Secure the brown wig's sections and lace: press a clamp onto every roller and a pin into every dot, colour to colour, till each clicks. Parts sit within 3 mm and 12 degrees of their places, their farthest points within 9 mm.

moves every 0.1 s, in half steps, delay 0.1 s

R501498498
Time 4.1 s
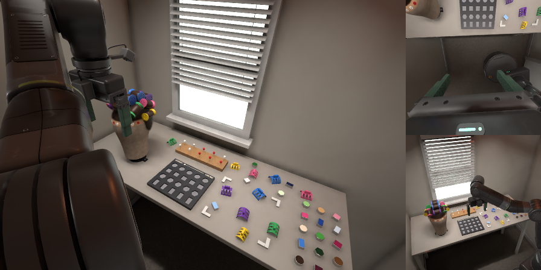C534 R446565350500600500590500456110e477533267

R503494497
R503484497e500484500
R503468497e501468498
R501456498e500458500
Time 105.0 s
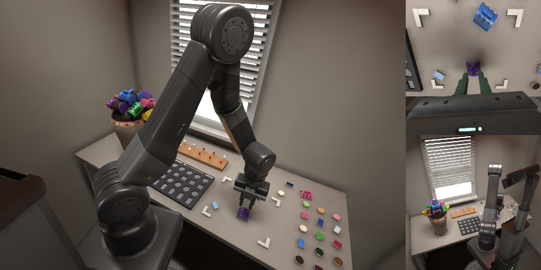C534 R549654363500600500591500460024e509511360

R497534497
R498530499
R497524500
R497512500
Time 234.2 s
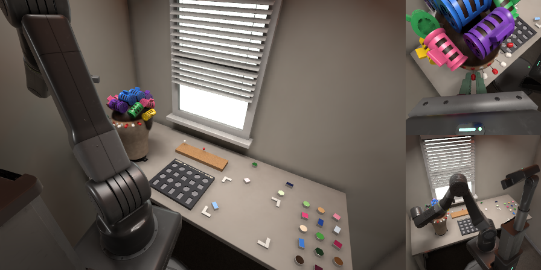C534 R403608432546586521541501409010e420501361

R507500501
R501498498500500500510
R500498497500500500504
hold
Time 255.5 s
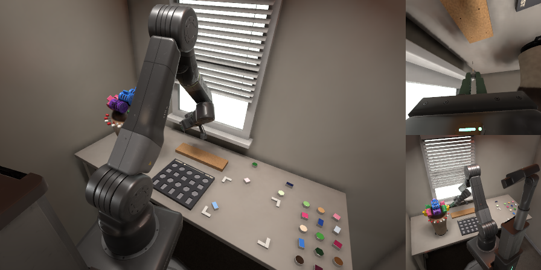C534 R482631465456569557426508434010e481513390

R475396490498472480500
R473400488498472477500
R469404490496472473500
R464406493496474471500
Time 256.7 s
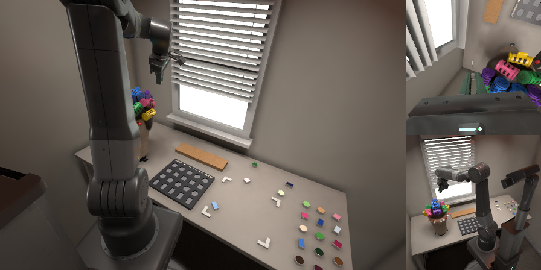C534 R453573464485590540479537409010e453493353

R408452507509492479500
R403462507510494482500
R398478504510496485500
R396492500507496488500
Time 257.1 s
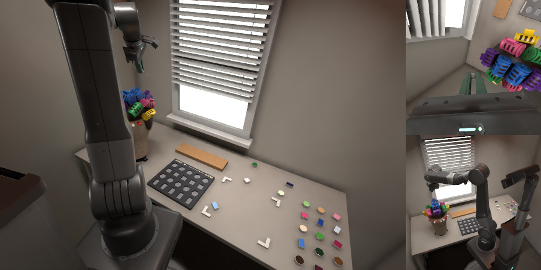C534 R432563466498589546490546412010e448493349

R397510495502498488500
R400526492499502489500
R408546486495506488500
R417558478490508487500
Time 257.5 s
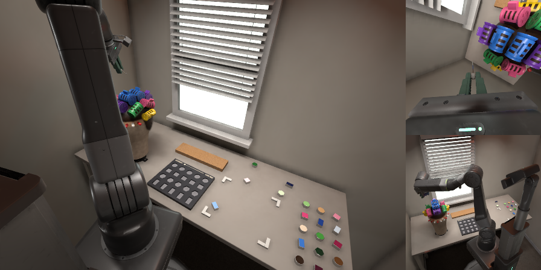C534 R410566465506588547495547412010e441494353

R432572469484512484500
R444580464483514480500
R460584461481516476500
R474584460481516473500
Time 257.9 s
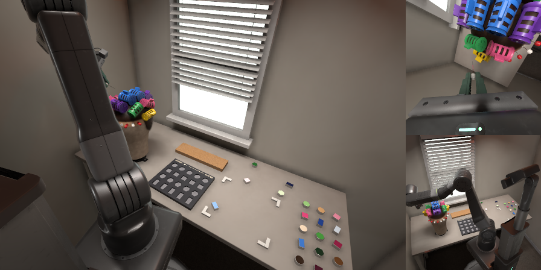C534 R395583458522591535492538408010e428499362

R486580460482516472500
R495572459485516472500
R502562463485514474500
R507550470487512478500
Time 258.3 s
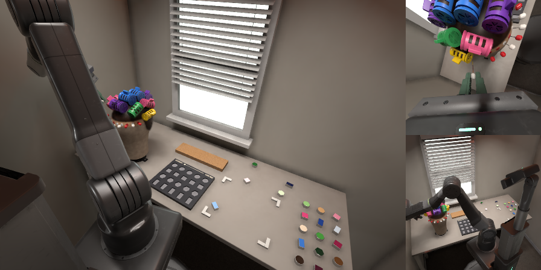C534 R392600450545587520488528405010e415507370

R508534481492508485500
R507520488495504491500
R506508492498502496500
hold
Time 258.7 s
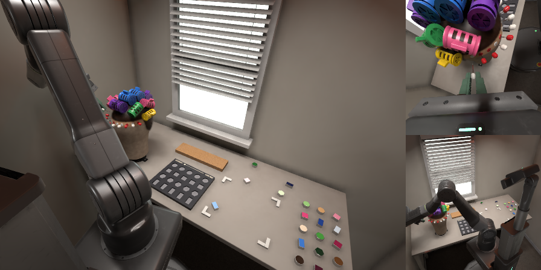C534 R394606446554583512485524404010e408512375

hold
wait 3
R503500500
hold
hold
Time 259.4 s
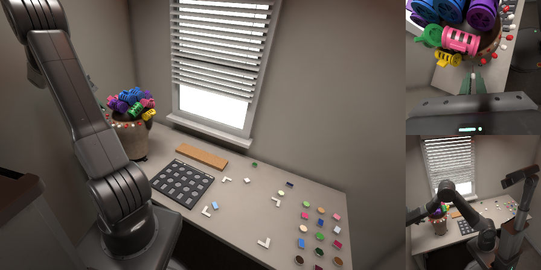C534 R394607446554583512485524404010e408512375

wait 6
R510500498
R520502498500498503500
R523502498
R521502497
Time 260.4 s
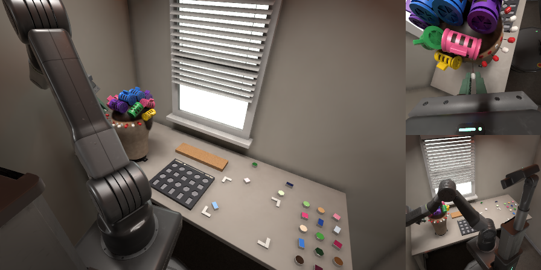C534 R396607446553584512485524404010e409511375

R521504497
R523504498
R521502497
R519502495
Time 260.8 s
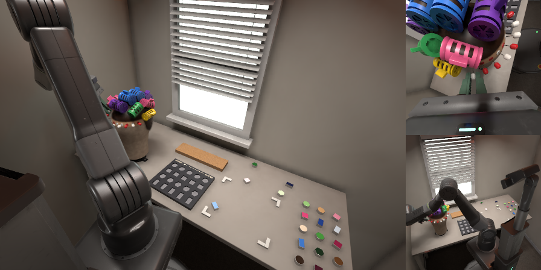C534 R400608446553584513485524404010e412510374

R521502497
R521502497
hold
hold
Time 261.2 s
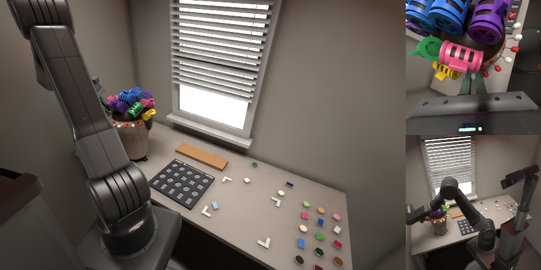C534 R401608446552584513486524404010e413509373

R508500496
R501498498498500499510
R500498497500500500504
hold
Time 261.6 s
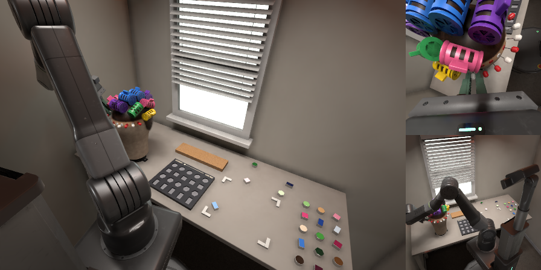C534 R401608446551585513486523404010e413509373

hold
R500500500
hold
R498498499
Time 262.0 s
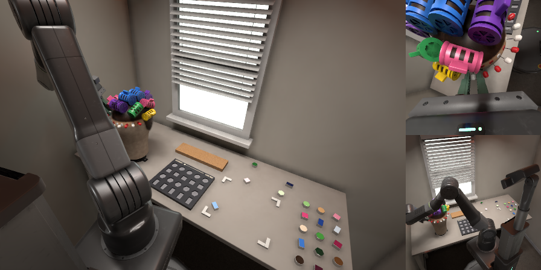C534 R402608446552584513486524404014e413509373

R487488497
R474476497500500500536
R470456496505500504500
R471438494508502506500
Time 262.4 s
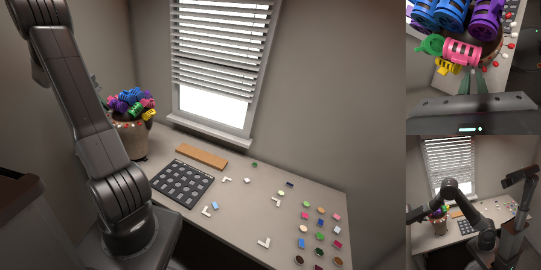C534 R397605446552584513486524404014e412509373

R475418487508502509500
R475412477508504509500
R474426453502504504500
R474448434495502496500
